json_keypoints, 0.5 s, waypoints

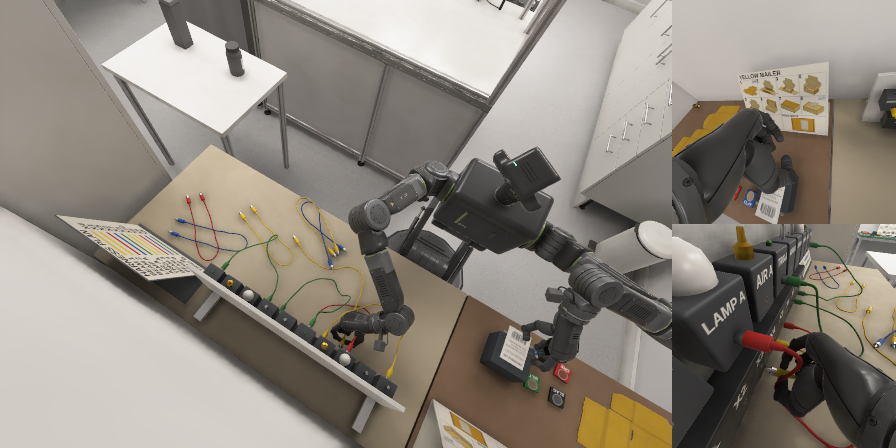R 662 -201 45, 53 1 -85, -1 -100 -2, 2, tips 17 34 107, 22 57 109, 7 46 62, -11 44 55, -22 42 50. L 468 179 320, 16 -23 -96, -82 -57 0, 12, tips 17 -28 106, 17 -66 108, 7 -43 74, -10 -40 66, -22 -39 59. Base. Camera 812 -245 1105, -42 -16 -89, -53 85 9
{"right": {"points": [598.3, -202.2, 146.3, 662.2, -189.5, 44.9, 661.9, -211.6, 44.4], "thumb": [17.3, 34.0, 107.2], "index": [21.7, 56.6, 109.5], "middle": [6.8, 45.6, 61.8], "ring": [-10.6, 43.6, 55.4], "little": [-22.1, 42.3, 50.4]}, "left": {"points": [448.8, 207.1, 435.5, 455.0, 170.0, 320.4, 481.2, 188.2, 320.4], "thumb": [17.1, -27.8, 106.4], "index": [17.3, -66.1, 107.8], "middle": [6.6, -43.4, 73.7], "ring": [-10.0, -40.1, 65.8], "little": [-21.7, -39.3, 59.2]}, "base": [0.0, 0.0, 0.000]}

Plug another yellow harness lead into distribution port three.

{"right": {"points": [608.2, -227.8, 143.6, 660.4, -190.5, 41.7, 658.2, -209.4, 35.6], "thumb": [18.4, 45.1, 101.8], "index": [20.6, 45.6, 103.0], "middle": [6.8, 44.6, 62.4], "ring": [-9.9, 43.1, 56.0], "little": [-21.5, 41.7, 50.8]}, "left": {"points": [448.9, 206.3, 435.6, 454.9, 169.2, 320.5, 481.5, 187.7, 320.5], "index": [17.0, -65.9, 107.7], "middle": [6.6, -43.5, 73.9], "ring": [-10.0, -40.1, 65.6], "little": [-21.5, -39.3, 59.2]}, "base": [-0.1, 0.0, 0.000]}
